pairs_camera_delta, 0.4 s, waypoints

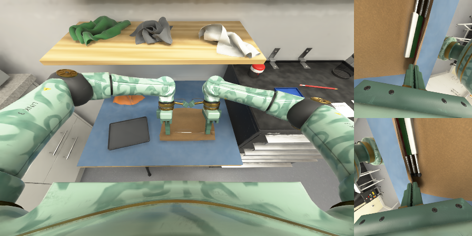R 148 63 570, 0 89 45, -1 -45 89, 2. L -44 65 571, 0 89 45, -1 45 -89, 2. Base. Head 0 58. Camera 1383, 0 -53 -85

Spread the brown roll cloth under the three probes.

R: position x=+0 y=-7 z=+10 rotation rx=-4.2 ry=+0.2 rz=-0.1 grip=-2 | L: position x=+0 y=-7 z=+9 rotation rx=-4.2 ry=+0.0 rz=+0.1 grip=-2 | base forward=+0 left=+0 turn_left=+0.0
